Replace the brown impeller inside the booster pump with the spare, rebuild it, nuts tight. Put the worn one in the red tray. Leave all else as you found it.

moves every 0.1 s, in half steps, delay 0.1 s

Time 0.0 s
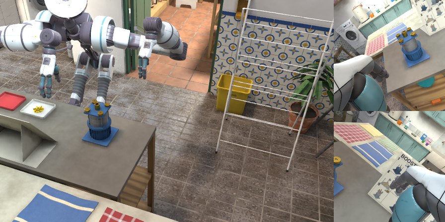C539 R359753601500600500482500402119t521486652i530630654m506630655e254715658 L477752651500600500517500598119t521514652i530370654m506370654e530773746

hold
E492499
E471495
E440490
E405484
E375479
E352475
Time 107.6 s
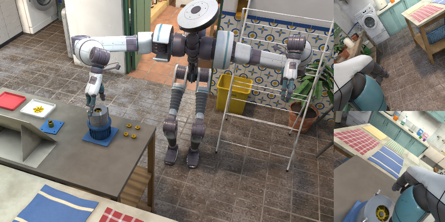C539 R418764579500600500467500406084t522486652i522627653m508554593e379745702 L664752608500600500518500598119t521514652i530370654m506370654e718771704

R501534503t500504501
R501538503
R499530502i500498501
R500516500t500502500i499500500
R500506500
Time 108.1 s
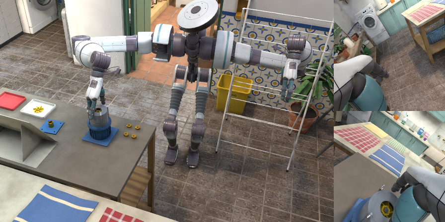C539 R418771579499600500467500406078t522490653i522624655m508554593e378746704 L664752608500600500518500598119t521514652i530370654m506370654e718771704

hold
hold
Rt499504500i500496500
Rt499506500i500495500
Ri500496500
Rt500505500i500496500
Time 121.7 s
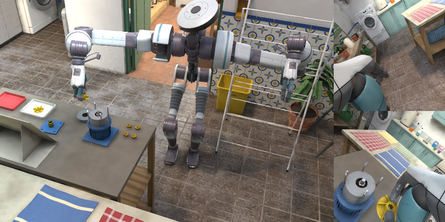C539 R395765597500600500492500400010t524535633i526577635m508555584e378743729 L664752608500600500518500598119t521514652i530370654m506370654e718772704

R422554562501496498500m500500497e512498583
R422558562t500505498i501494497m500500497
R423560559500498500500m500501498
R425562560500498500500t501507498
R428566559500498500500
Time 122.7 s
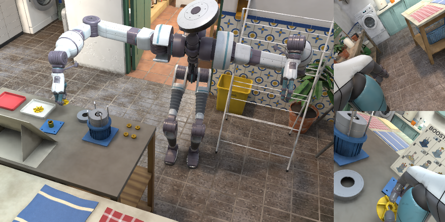C539 R359797626501600500496500400010t524536634i527577635m508556579e385740761 L664752608500600500518500598119t521514652i530370654m506370654e719772703

R471574524502498501500
R486560511
R496544505t500505498i500496499m500500499
R500526500t500504498m500499500
Rt500503498i500497499m500499502
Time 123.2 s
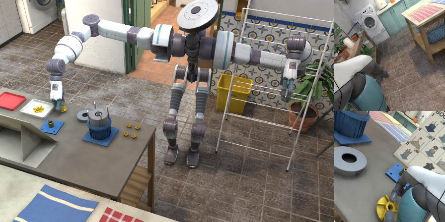C539 R353812631500600501497501400010t524536634i526577635m508556579e385740762 L664752608500600500518500598119t521514652i530370654m506370654e719772704

R500502500m500499503
Rm500500504
hold
hold
R499502502
R501506503
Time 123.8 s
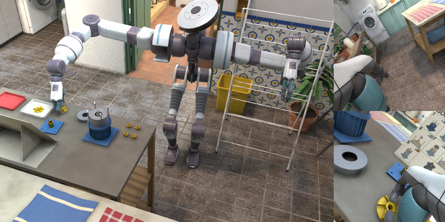C539 R353813631500600500497500400010t524535634i526576635m508555583e385740762 L664752608500600500518500598119t521514652i530370654m506370654e719772704

R501510503
R502512501
R499512502
R500498500t501503499i501495498
Rm500500499
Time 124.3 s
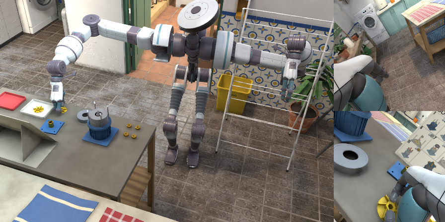C539 R353814631500600500497500400010t524536633i526577636m508555583e385740762 L664752608500600500518500598119t521514652i530370654m506370654e719772704

hold
Rm500500498
R500500500
hold
Rt500502499i500498499
R500498500t500501500i500499500m500500501
Rt500499500i500501500
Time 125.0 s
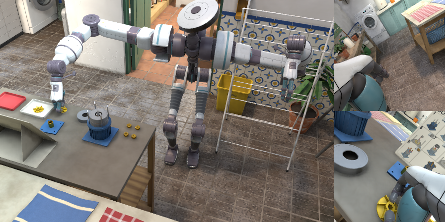C539 R353814631500600501497501400010t524536633i526577635m509555581e385740762 L664752608500600500518500598119t521514652i530370654m506370654e719772704

R500500500
Rt500498500i500502500
Rt500497500i499504500m500500502
Rt500495500i499507500m500499506
Rt500497500m500500507
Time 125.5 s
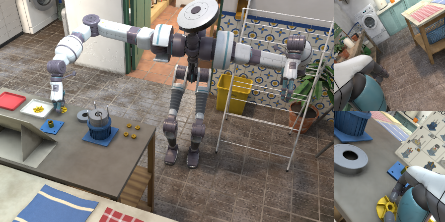C539 R353814631500600500497500400015t524533634i526580636m508555583e385740762 L664752608500600500518500598119t521514652i530370654m506370654e719772704

Rt500499500m500500507
R500498500i500502500m500500505
R500480500t500497500i499504500
R503456499t500493500i499508499
R514430489498504499500t499490505i498510504m500500501
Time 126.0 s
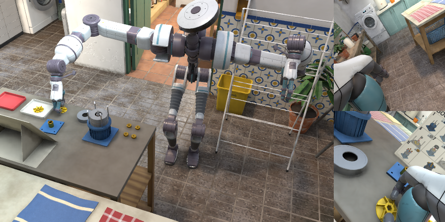C539 R353812631500600500497500400021t524529633i525587636m508554592e386740762 L664752608500600500518500598119t521514652i530370654m506370654e719772704

R531418477500506500500t496490511i498507509
R548414461500508500500t496490515i497510516
R559418450500508500500t499492514i499506514e491506478
R566424445500510500500t502491509i499511509e488510470
R570428442500508500500t502491504i500511503
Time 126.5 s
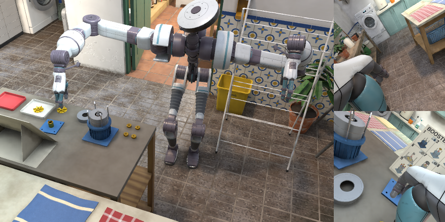C539 R363792623500600500492500400045t521513650i522602653m508554593e385739761 L664752608500600500518500598119t521514652i530370654m506370654e719771704

R574434442500508500500t502488501i499513501
R576436439500508500500t502487500i500512500
R576440439500510500500t502486500i500511500
R577442437500508500500t498490500i500508500
R577444437500508500500
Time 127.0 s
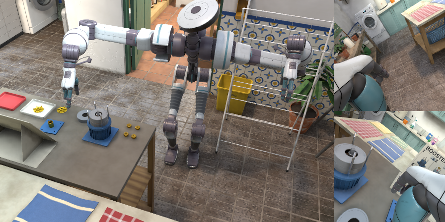C539 R382775608500600500483500401073t524495653i521622654m508554593e381741748 L664752608501600500518500598119t521514652i530370654m506370654e719771704

R579448436500508500500
R582450435500510500500
R582452435500510500500
R582458435500510500500
R579464436502510501500e500502389
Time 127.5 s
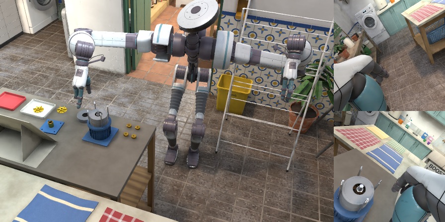C539 R402762592500600500475500403078t521492653i521624654m508554593e378744725 L664752608501600500518500598119t521514652i530370654m506370654e719771704

R575474440500510500500
R563484450499508502500
R545506466499506502500
R527524480500506500500
R511544490
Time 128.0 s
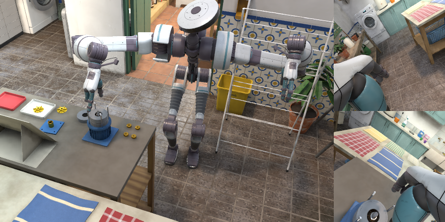C539 R417759580500600500468500405078t521492653i521624654m508554593e379744703 L664752608500600500518500598119t521514652i530370654m506370654e719772703

R504558495
R500554500
R499538502
R499518502
R500508500
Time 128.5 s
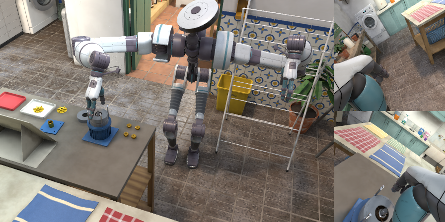C539 R418770579500600500467500406078t521492653i521624654m508554593e378747703 L664752608500600500518500598119t521514652i530370654m506370654e719772703

hold
hold
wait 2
R499516502
R501534503
R501540503
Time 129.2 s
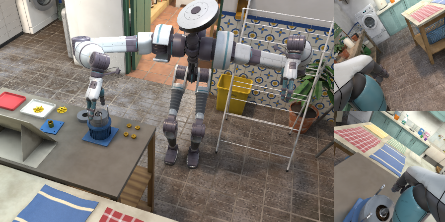C539 R418771579500600500467500406078t521492653i521624654m508554593e378748704 L664752608500600500518500598119t521514652i530370654m506370654e719772703

R500532500
R500518500
hold
hold
Rt500503500i500498500
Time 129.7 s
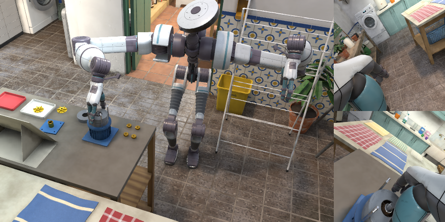C539 R418778579500600500467500406078t521492653i521624654m508554593e378749706 L664752608500600500518500598119t521514652i530370654m506370654e719772703

Rt500506500i500495500
hold
Rt500505500i500496500
Rt500505500i500495500
Rt500506500i500495500
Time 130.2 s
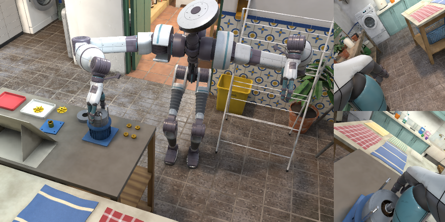C539 R418778579500600500467500406068t522498653i521618655m508554593e378749706 L664752608500600500518500598119t521514652i530370654m506370654e719772703

Rt500505500i500496500
Rt500499500i500496500
Rt500502500i500499500
Rt500508501i500494501m500500499
Rt501515501i501490501m500499496
Rt501517501i501486501
Rm500500496
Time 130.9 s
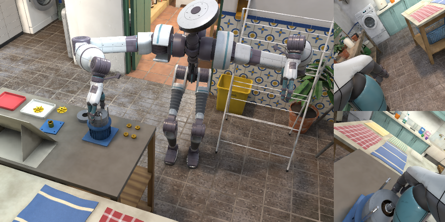C539 R418778579500600500467500406060t521503653i521613655m508554590e378749706 L664752608500600500518500598119t521514652i530370654m506370654e719772703

R501498498m500500496
R501492498m500500496
R501472498m500500496
R501448498m500500496e502484487
R501422498
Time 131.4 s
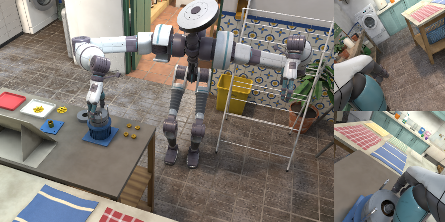C539 R418775579500600500467500406060t521503653i521612655m508554584e378749705 L664752608500600500518500598119t521514652i530370654m506370654e719772703

R500408500m500500496
R497416501
R492430507500498500500
R476448528502494501500m500502498
R457458553500492500500
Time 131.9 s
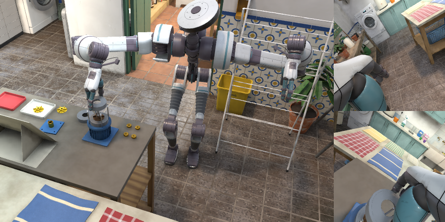C539 R418756580500600500468500405060t521503653i521612655m509554580e379745701 L664752608500600500518500598119t521514652i530370654m506370654e719772704

R441478578500490500500
R431498589500490500500
R430526591500490500500
R433546585500490500500
R442570575501490498500
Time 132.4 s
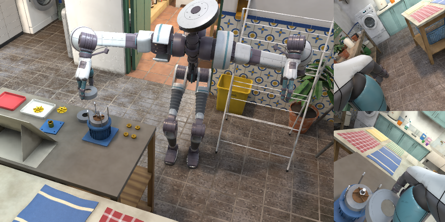C539 R402755600499600500476499403061t521503653i521612655m508556578e378743724 L664752608500600500518500598119t521514652i530370654m506370654e718772704

R450586563501492498500e516494607
R463602549501494498500
R471608537500496500500
R479614525500496500500
R487610518500496500500
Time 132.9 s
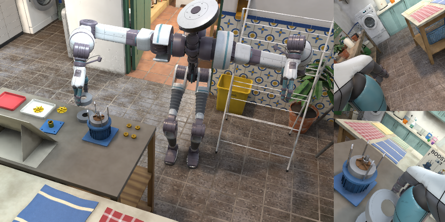C539 R392779613500600500482500402061t521503653i521612655m508556578e381741749 L664752608500600500518500598119t521514652i530370654m506370654e719772704

R493598510
R497582505
R500560500e500504504
R500540500e500504500
R500518500e500504500
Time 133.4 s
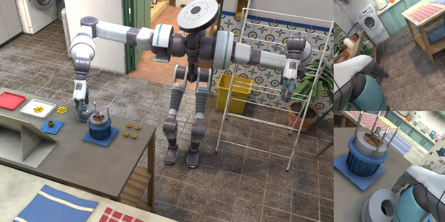C539 R391800615500600500484500401061t521503653i521612655m508556578e383739754 L664752608500600500518500598119t521514652i530370654m506370654e719772704

hold
hold
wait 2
R500500500
R501504503
R501506503
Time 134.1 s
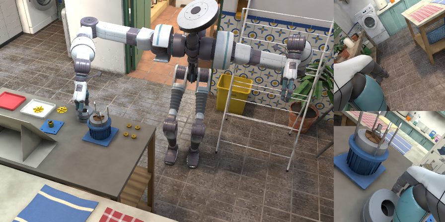C539 R391801615500600500484500401061t521503653i521612655m508556578e383740754 L664752608500600500518500598119t521514652i530370654m506370654e719772703

R501510503
R500510500
R500512500
R500500500
hold
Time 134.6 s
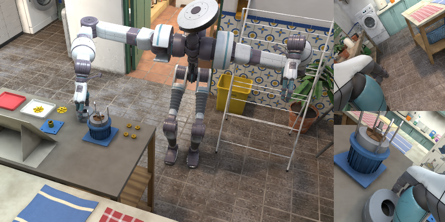C539 R391803615500600500484500401061t521503653i521612655m508556578e383740754 L664752608500600500518500598119t521514652i530370654m506370654e719772703

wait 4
Rt501512501i501489501
Rt500504500i500496500
Rt500499500i500501500
hold
Rt500499500i500501500
hold
Rt500498500i500502500
Rt500493500i500507500m500499504
Rt500489500i500510500m500500507
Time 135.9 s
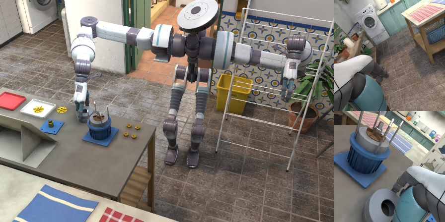C539 R391803615500600500484500401066t521500653i521616655m508556579e383740754 L664752608500600500518500598119t521514652i530370654m506370654e719772703

Ri500508499m500500507
Rm500500508
Rm500499506
Rm500499506
hold
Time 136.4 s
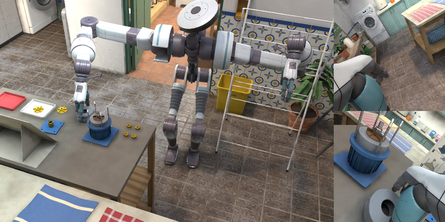C539 R391803615500600500484500401080t521490653i521625654m508555590e383740754 L664752608500600500518500598119t521514652i530370654m506370654e719772703

hold
Rm500500501
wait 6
R500476500t500504501i500494501
R501450498t500508501i500491501
R503418495t500510500i500488500
R508402488t500510500i500489500
